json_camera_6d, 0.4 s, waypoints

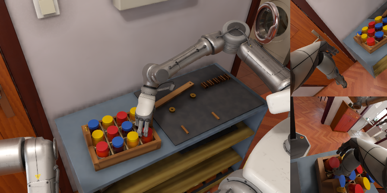R 7 130 1073, -2 74 68, -34 63 -70, 53, tips 13 17 134, 25 87 136, 6 86 135, -11 44 70. L -327 208 770, -2 74 68, 35 64 -69, 104, tips 9 10 133, 25 -112 135, 7 -113 135, -11 -113 131. Base. Camera 944, 2 -74 -68
{"right": {"position": [0.007, 0.130, 1.073], "rotation": [0.941, 0.239, -0.238, -0.337, 0.634, -0.696], "gripper": 0.053, "thumb": [0.013, 0.017, 0.134], "index": [0.025, 0.087, 0.136], "middle": [0.006, 0.086, 0.135], "ring": [-0.011, 0.044, 0.070]}, "left": {"position": [-0.327, 0.208, 0.770], "rotation": [0.936, -0.226, 0.269, 0.351, 0.637, -0.686], "gripper": 0.104, "thumb": [0.009, 0.010, 0.133], "index": [0.025, -0.112, 0.135], "middle": [0.007, -0.113, 0.135], "ring": [-0.011, -0.113, 0.131]}, "base": [0.000, 0.000, 0.000]}

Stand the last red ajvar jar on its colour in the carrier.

{"right": {"position": [-0.004, 0.058, 1.048], "rotation": [0.941, 0.188, -0.283, -0.336, 0.631, -0.699], "gripper": 0.056, "thumb": [0.013, 0.015, 0.134], "index": [0.025, 0.086, 0.135], "middle": [0.007, 0.087, 0.135], "ring": [-0.011, 0.043, 0.072]}, "left": {"position": [-0.326, 0.208, 0.769], "rotation": [0.936, -0.226, 0.269, 0.351, 0.637, -0.687], "gripper": 0.104, "thumb": [0.009, 0.010, 0.133], "index": [0.025, -0.112, 0.135], "middle": [0.007, -0.113, 0.135], "ring": [-0.011, -0.113, 0.131]}, "base": [0.000, 0.000, 0.000]}
